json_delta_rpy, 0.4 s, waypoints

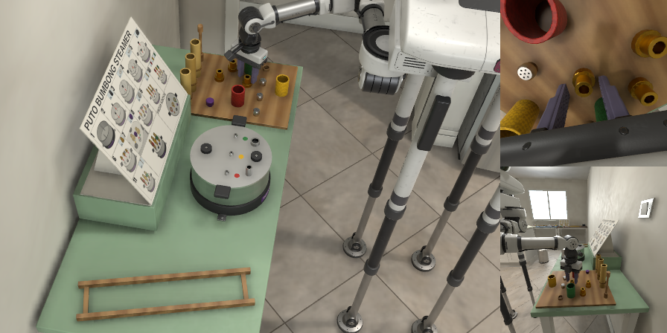R 620 -227 52, 0 0 -100, 91 -41 0, 41. Base. Camera 437 1314 1481, 6 -63 -77, -99 -16 5

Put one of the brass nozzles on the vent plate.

{"arm": {"position": {"x": 0.1, "y": 0.1, "z": -10.5}, "rotation": {"roll": 0.0, "pitch": -0.1, "yaw": 0.0}, "grip": 0.01}, "base": {"forward": 0.0, "left": 0.2, "turn_left": 0.0}}
